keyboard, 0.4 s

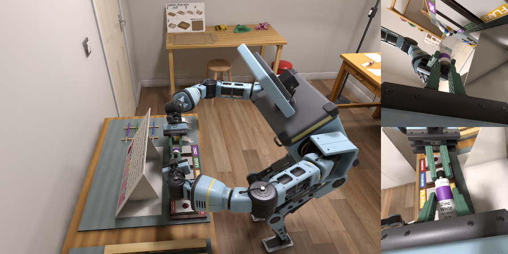R -77 829 860, 5 61 -79, -100 0 -6, 33. L -74 821 809, -7 20 98, -96 27 -12, 17. Base. Camera 972, -1 63 78, 100 1 0

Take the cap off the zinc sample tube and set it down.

R> x2 L> r1 s3 i3 q9 l43 x3
